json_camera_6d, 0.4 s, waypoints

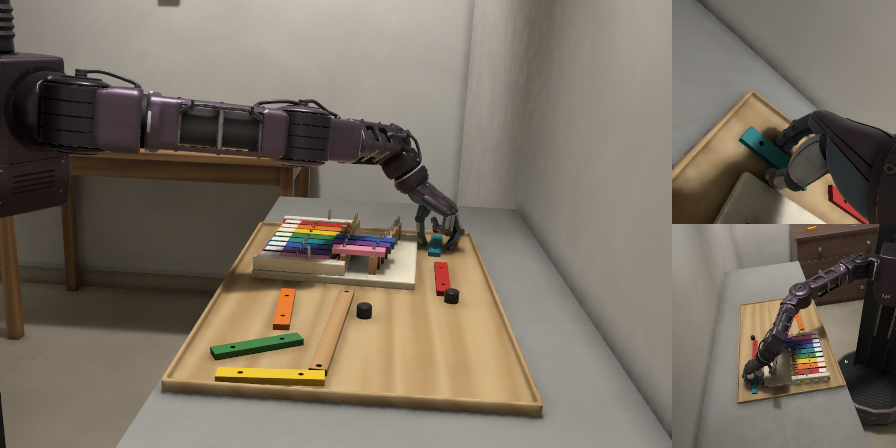R 187 33 1317, -4 96 27, 98 8 -16, 32, tips 13 17 104, 20 62 105, 5 62 105, -8 34 55, -18 33 49. Base. Camera 401, 4 -96 -27
{"arm": {"position": [0.187, 0.033, 1.317], "rotation": [0.179, -0.261, 0.949, 0.983, 0.085, -0.162], "gripper": 0.032, "thumb": [0.013, 0.017, 0.104], "index": [0.020, 0.062, 0.105], "middle": [0.005, 0.062, 0.105], "ring": [-0.008, 0.034, 0.055], "little": [-0.018, 0.033, 0.049]}, "base": [0.000, 0.000, 0.000]}

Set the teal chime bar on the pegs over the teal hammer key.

{"arm": {"position": [0.187, 0.034, 1.317], "rotation": [0.179, -0.260, 0.949, 0.983, 0.086, -0.162], "gripper": 0.020, "thumb": [0.013, 0.023, 0.104], "index": [0.020, 0.055, 0.106], "middle": [0.005, 0.054, 0.105], "ring": [-0.008, 0.034, 0.055], "little": [-0.018, 0.033, 0.050]}, "base": [0.000, 0.000, 0.000]}
